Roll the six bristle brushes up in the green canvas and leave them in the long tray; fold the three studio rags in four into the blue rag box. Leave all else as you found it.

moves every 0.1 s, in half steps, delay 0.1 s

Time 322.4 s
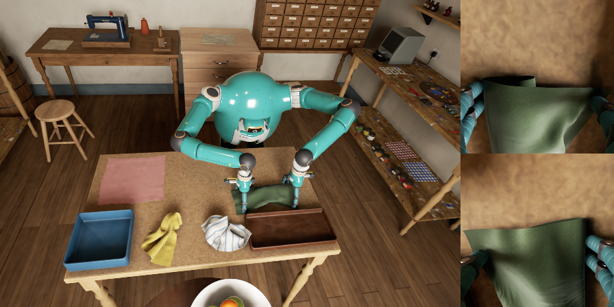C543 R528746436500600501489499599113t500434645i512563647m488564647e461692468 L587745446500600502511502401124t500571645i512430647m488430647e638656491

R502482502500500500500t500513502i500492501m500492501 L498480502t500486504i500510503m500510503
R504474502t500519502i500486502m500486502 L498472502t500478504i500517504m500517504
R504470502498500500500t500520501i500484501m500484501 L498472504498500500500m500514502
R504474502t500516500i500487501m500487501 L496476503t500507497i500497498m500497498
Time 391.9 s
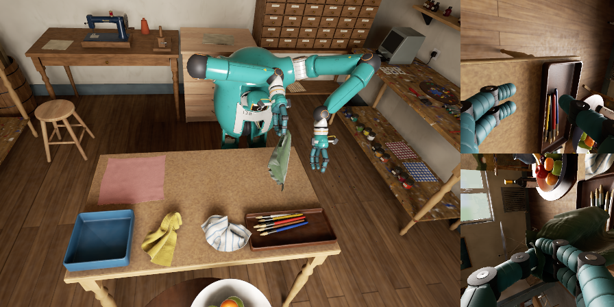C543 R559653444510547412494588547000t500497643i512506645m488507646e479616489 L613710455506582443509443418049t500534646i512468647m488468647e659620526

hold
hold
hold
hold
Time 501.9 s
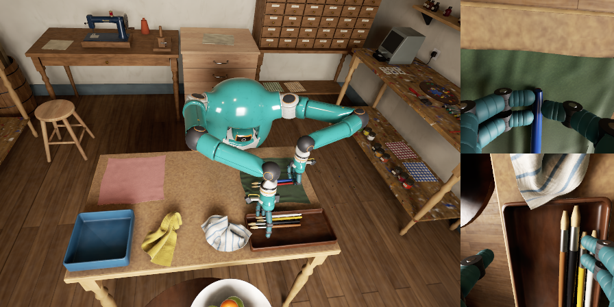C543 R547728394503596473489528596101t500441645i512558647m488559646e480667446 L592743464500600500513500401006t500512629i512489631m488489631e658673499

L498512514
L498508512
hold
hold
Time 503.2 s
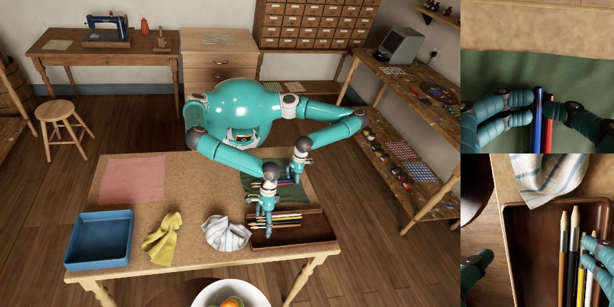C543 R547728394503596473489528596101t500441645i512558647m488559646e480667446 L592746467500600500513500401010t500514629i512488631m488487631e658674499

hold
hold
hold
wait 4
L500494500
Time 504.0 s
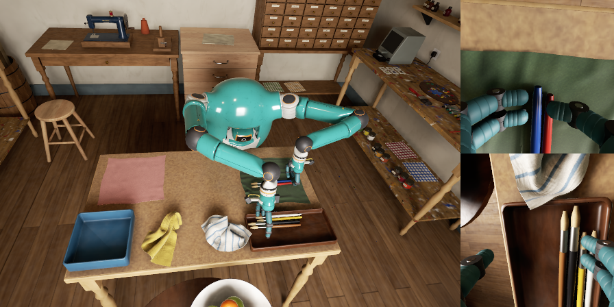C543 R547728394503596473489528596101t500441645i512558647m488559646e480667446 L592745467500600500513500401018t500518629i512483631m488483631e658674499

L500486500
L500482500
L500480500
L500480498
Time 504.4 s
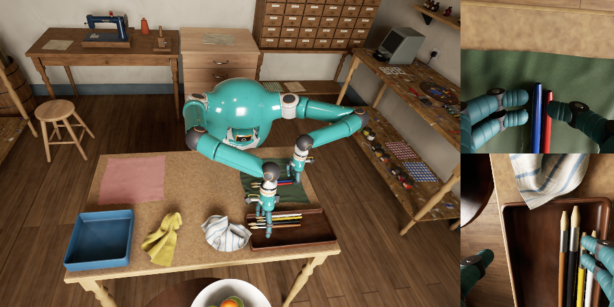C543 R547728394503596473489528596101t500441645i512558647m488559646e480667446 L592743467500600500513500401018t500518629i512483631m488483631e658673500

L501482496
L500484486
L501484474
L502486456
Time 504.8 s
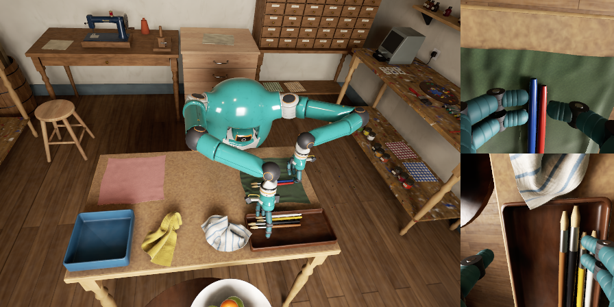C543 R547728394503596473489528596101t500441645i512558647m488559646e480667446 L592739465500600500513500401018t500518629i512483631m488483631e658672500

L504486438
L506486422498502500500e482500469
L505488416e477502463
L505490414e471504458
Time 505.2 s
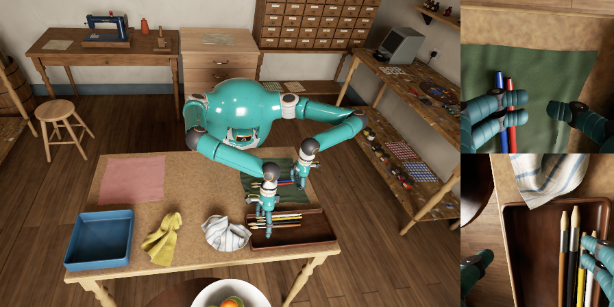C543 R547728394503596473489528596101t500441645i512558647m488559646e480668446 L593735448500600500512500401018t500518629i512483631m488483631e653673492

L505490414e471504458
L506494420500502500500
L505496430
L504500438
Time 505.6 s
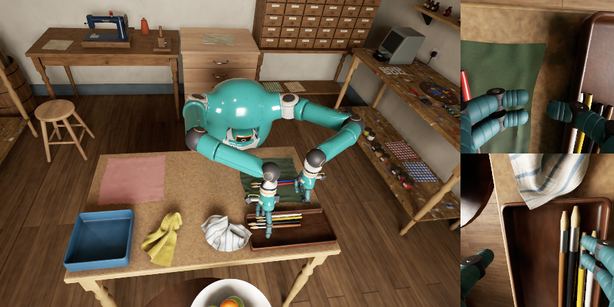C543 R547728393503596473489528596101t500441645i512558647m488559646e480668446 L593734431500600501511501401018t500518629i512483631m488483631e647674484

L505504446
L505508448
L504510450
L504514452
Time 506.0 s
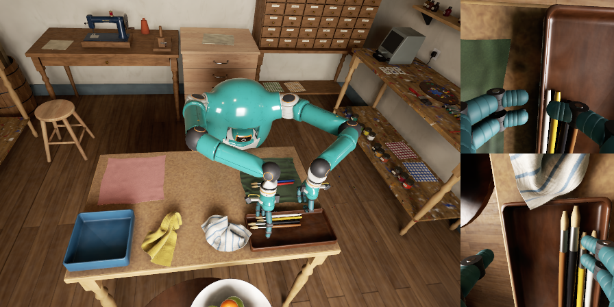C543 R547728394503596473489528596101t500441645i512558647m488559646e480667446 L594735421500600501511501401018t500518629i512483631m488483631e643676479

L504516452
L504516454
L503514458
L503514464
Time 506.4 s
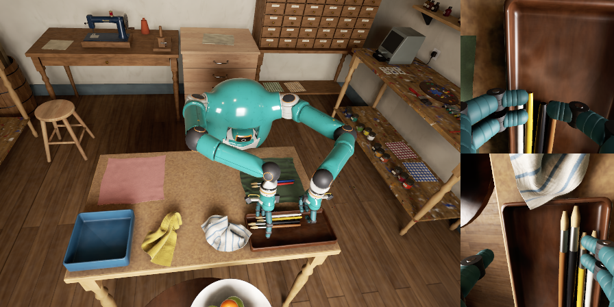C543 R547728394503596473489528596101t500441645i512558647m488559646e480668446 L595738411500600501511501401018t500518629i512483631m488483631e637678474

L502514468
L501510474
L501508480
L502504488
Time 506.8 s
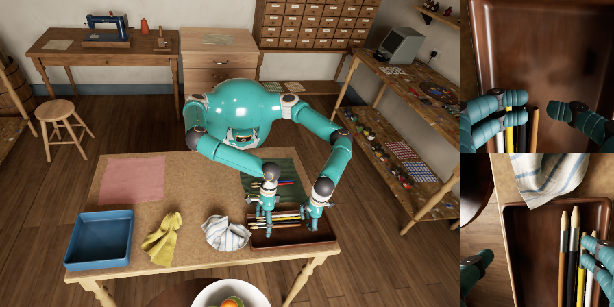C543 R547728394503596473489528596101t500441645i512558647m488559646e480668446 L595741404500600500511500401018t500518629i512483631m488483631e632681470

hold
hold
hold
L494504497504500501500
L488508496508500503500
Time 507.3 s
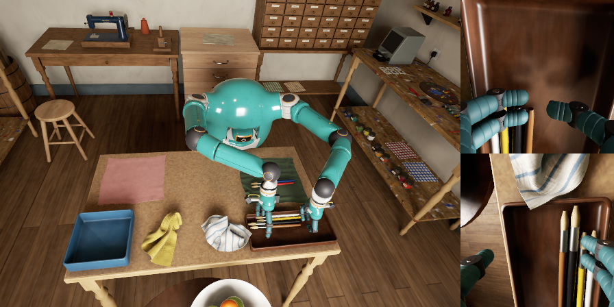C543 R547728394503596473489528596101t500441645i512558647m488559646e480668446 L595741403500600500511500401018t500518629i512483631m488483631e631681469

L486512496508500503500
L486512496508500501500
L492510497
L498508498
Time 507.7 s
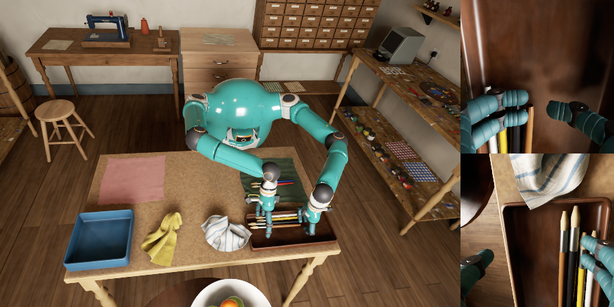C543 R547728393503596473489528596101t500441645i512558647m488559646e480668446 L592743403499600507511507401018t500518629i512483631m488483631e625683466

L500508500
L500508500
hold
hold
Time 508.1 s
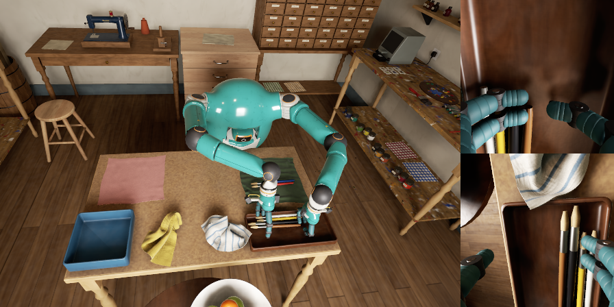C543 R547728394503596473489528596101t500441645i512558647m488559646e480668446 L592745402499600506511507401018t500518629i512483631m488483631e625683466

hold
L498500498
L499502496
L497502494
L497502494m500499500
L497504494
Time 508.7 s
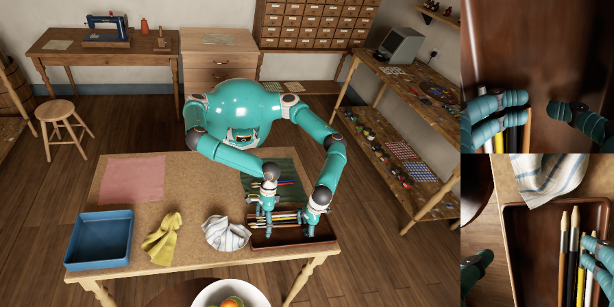C543 R547728394503596473489528596101t500441645i512558647m488559646e480668446 L592745402499600506511507401018t500518629i512483631m488483631e624684466

L499504494
L499504494
L499506494
L499506494
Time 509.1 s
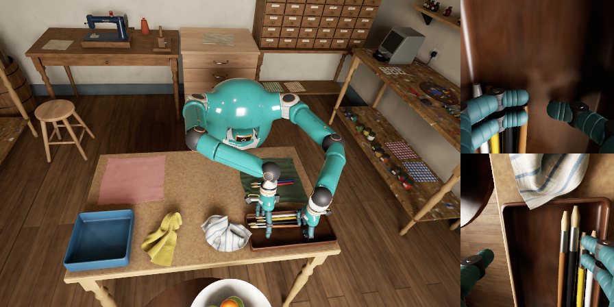C543 R547728394503596473489528596101t500441645i512558647m488559646e480668446 L591745400499600506511507401019t500518629i512483631m488483630e623684465

L499506494
hold
L500506498m500499502
hold
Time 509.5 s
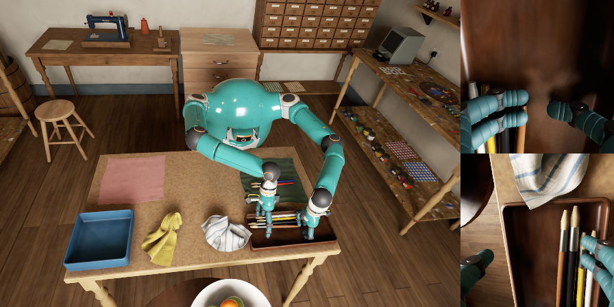C543 R547728394503596473489528596101t500441645i512558647m488559646e480668446 L591745399499600507511507401019t500518629i512483631m488483629e622684464

Lm500500503
hold
L501500504
L503496510m500499503
L505498511
L503500510
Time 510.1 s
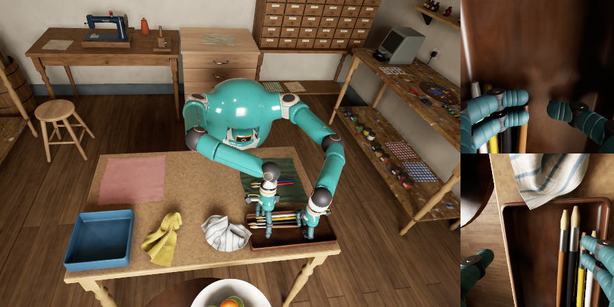C543 R547728393503596473489527596101t500441645i512558647m488559646e480668446 L591745401499600506511506401018t500518629i512483631m488484632e623684465

L501502508m500498501
L501502506
L501504504
L502506502m500498500
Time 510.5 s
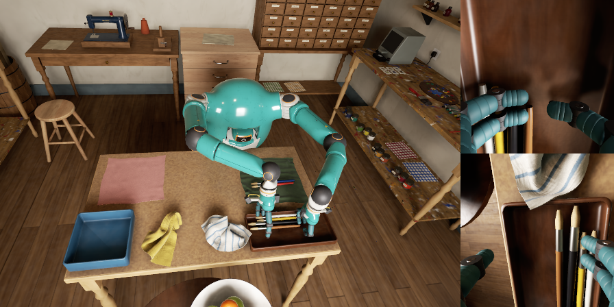C543 R547728394503596473489528596101t500441645i512558647m488559646e480668446 L592745402499600506511506401018t500518629i512483631m488483632e625684466

hold
L500506500
hold
Lm500501500
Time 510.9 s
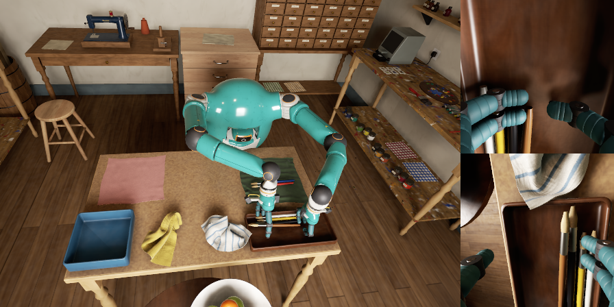C543 R547728394503596473489528596101t500441645i512558647m488559646e480668446 L592745403499600507511507401020t500518629i512483631m488481631e625684466

Lm500501500
Lm500501500
L500502498m500501500
L501502496
L501502494
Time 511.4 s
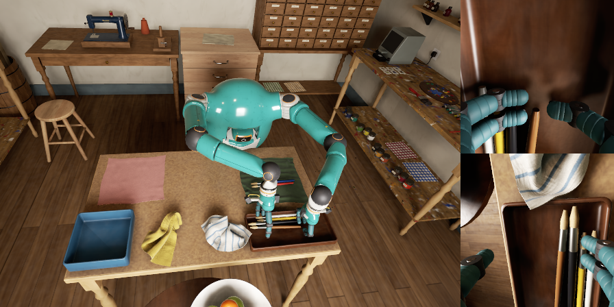C543 R547728394503596473489528596101t500441645i512558647m488559646e480668446 L592745402499600507511507401019t500518629i512483631m488483631e625684466

L501502492498500500500
L501502492
L501502492496500499500
L501502494
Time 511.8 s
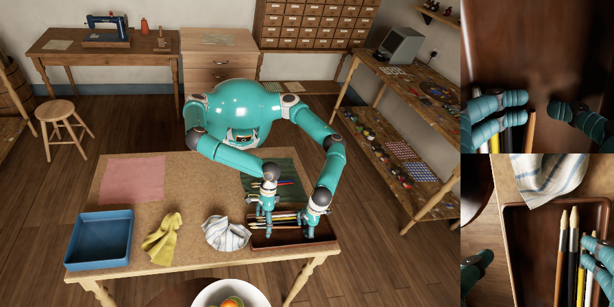C543 R547728394503596473489528596101t500441645i512558647m488559646e480668446 L592746401499600506511506401019t500518629i512483631m488483631e624684466

L501502494496498499500
L501504494
L501504494496500499500
L501504494
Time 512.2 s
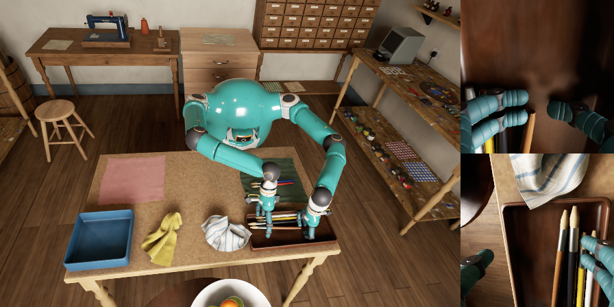C543 R547728394503596473489528596101t500441645i512558647m488559646e480667446 L592746400499600503512503401019t500518629i512483631m488483631e624684466

hold
L500506498
Lm500501500
hold
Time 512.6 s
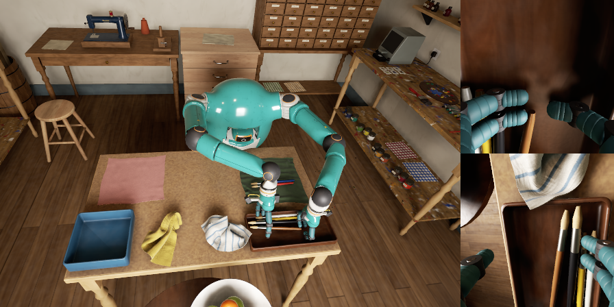C543 R547728394503596473489528596101t500441645i512558647m488559646e480668446 L592746399499600502511502401019t500518629i512483631m488483631e624684465

hold
Lm500501500
hold
L500504500500502500500
L498502502504506501500
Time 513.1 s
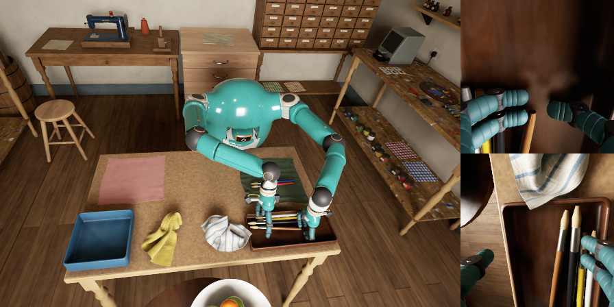C543 R547728394503596473489528596101t500441645i512558647m488559646e480668446 L592746399499600502511502401019t500518629i512483631m488483630e624684465

L496500501506508501500
L494496501506508501500
L492496501506506501500
L488498500
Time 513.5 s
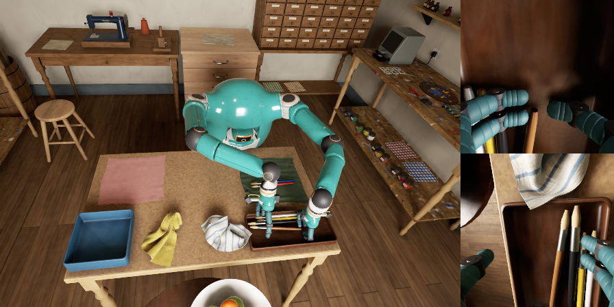C543 R547728393503596473489528596101t500441645i512558647m488559646e480668446 L591746399499600506506506400018t500518629i512483631m488484631e622685464

L486502498504502501500t500499500i500501500
L486502498504504501500
L488502500506504501500
L486502500506504501500
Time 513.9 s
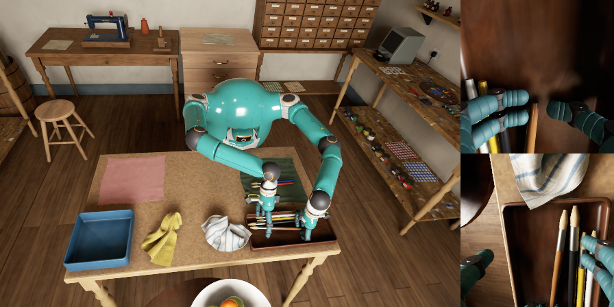C543 R547728394503596473489528596101t500441645i512558647m488559646e480667446 L589746399499600510504510401017t500518629i512483631m488484631e618685463

L486502500504504501500
L486502500504504501500
L492502499
L496504499
